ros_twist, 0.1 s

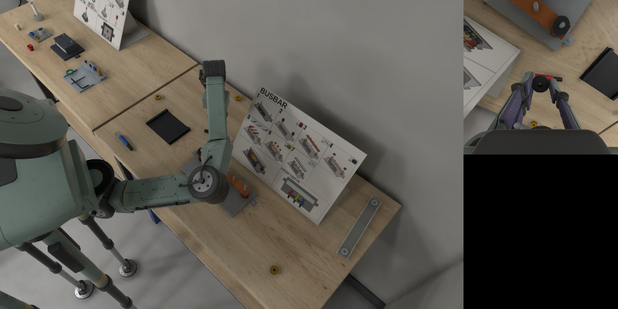R 678 135 113, 1 0 -100, -79 62 -1, 29. Base. Camera 368 -636 1086, 25 52 -82, 90 -43 0

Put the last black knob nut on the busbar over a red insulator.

twist: {linear: {x: -0.018, y: -0.271, z: 0.000}, angular: {x: 0.04, y: 0.01, z: 0.34}}
gripper: {position: 0.019}
cmd_vel: {linear: {x: 0.000, y: 0.000}, angular: {z: 0.00}}
